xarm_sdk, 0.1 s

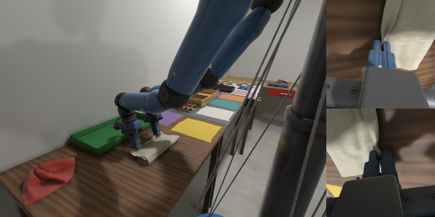R 462 -66 29, -34 0 -94, 94 0 -34, 8. L 460 100 29, -34 0 -94, -94 0 34, 3. Base. Camera -2 626 456, 50 -80 -32, -84 -54 4
right.set_servo_cartesian([461.6, -66.1, 29.3, -160.0, -0.1, 90.1])
right.set_gripper_position(75)
left.set_servo_cartesian([460.3, 99.8, 28.7, 160.1, -0.1, -89.8])
left.set_gripper_position(28)
base.move(0.0, 0.0, 0.0)

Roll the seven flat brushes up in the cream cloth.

right.set_servo_cartesian([462.7, -66.1, 29.0, -160.5, 0.0, 90.1])
right.set_gripper_position(70)
left.set_servo_cartesian([461.4, 99.7, 28.4, 160.5, -0.2, -89.8])
left.set_gripper_position(43)
base.move(0.0, 0.1, 0.0)
